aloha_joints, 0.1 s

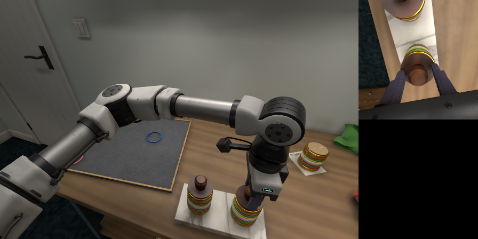R joints 3 98 80 96 82 99 162, 563 -411 133, 1 0 -100, 99 13 1, 50. Torso joints 582. Base. Camera 285 -335 538, 75 29 -60, 34 -94 -2
[0.058, 1.705, 1.402, 1.681, 1.428, 1.720, 2.819, 0.45, 0.582, 0.000, 0.000, 0.000]

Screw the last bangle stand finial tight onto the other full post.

[0.062, 1.728, 1.380, 1.667, 1.405, 1.741, 2.822, 0.45, 0.582, 0.000, 0.000, 0.000]
